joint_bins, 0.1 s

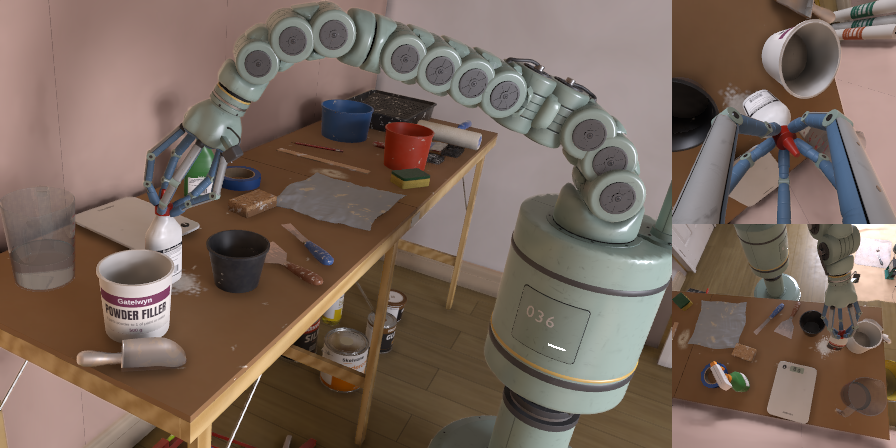R joints 58 24 -10 1 3 25 35, 587 -530 170, 33 -33 -88, 21 -89 41, 23, tips 0 -16 190, 17 -6 191, 10 14 189, -11 15 192, -16 -5 190. Torso joints 43. Camera 1163 252 604, -73 -54 -42, -63 77 11

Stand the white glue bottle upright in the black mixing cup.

127 128 129 127 128 129 127 28 128 128 128 128 128 128 128 128 128 128 128 128 128 128 128 128
